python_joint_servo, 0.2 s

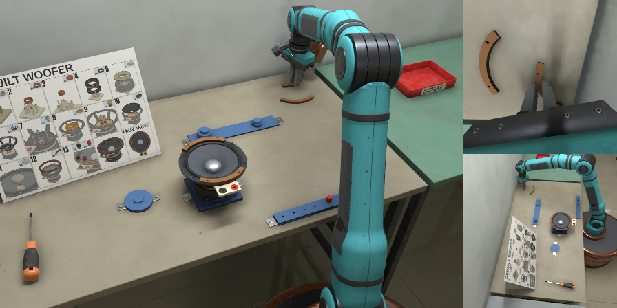R joints 9 21 91 0 68 59, 834 -119 15, 0 0 -100, 92 38 0, 11. Camera -450 467 901, 72 -21 -66, -25 -97 3
arm.servo_j([0.153, 0.359, 1.584, 0.000, 1.193, 1.025])
arm.gripper.move(0.011)

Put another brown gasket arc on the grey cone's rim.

arm.servo_j([0.153, 0.360, 1.580, 0.000, 1.196, 1.025])
arm.gripper.move(0.000)
